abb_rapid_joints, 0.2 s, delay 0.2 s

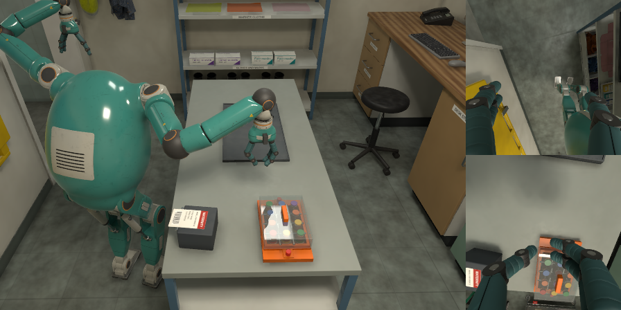R joints -59 41 98 91 91 -115 7, -98 -675 1021, 1 0 -100, 45 -89 0, 20, tips 0 -19 146, 12 18 147, -12 18 146. L joints 159 102 -105 111 -60 108 -48, 376 355 1126, 0 0 -100, 0 -100 0, 126, tips 0 75 145, 12 -74 147, -12 -74 147. Torso joints 412. Base. Camera -1040 -847 1772, 77 22 -61, 27 -96 0
T_ROB_R: MoveAbsJ [-58.7,41.3,97.9,91.0,90.8,-115.1,6.6], vmax, fine, tool0;
T_ROB_R: g_MoveTo 20.0;
T_ROB_R: Set_thumb [0.0,-18.8,145.8];
T_ROB_R: Set_index [11.5,18.5,147.0];
T_ROB_R: Set_middle [-11.5,18.1,146.3];
T_ROB_L: MoveAbsJ [159.3,102.2,-104.9,111.1,-59.9,108.2,-48.2], vmax, fine, tool0;
T_ROB_L: g_MoveTo 126.1;
T_ROB_L: Set_thumb [0.0,75.1,145.5];
T_ROB_L: Set_index [11.5,-74.1,146.5];
T_ROB_L: Set_middle [-11.5,-74.1,146.5];
Set_torso [411.6];
Set_base [0.0,0.0,0.0];

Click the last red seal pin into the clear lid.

Stop;
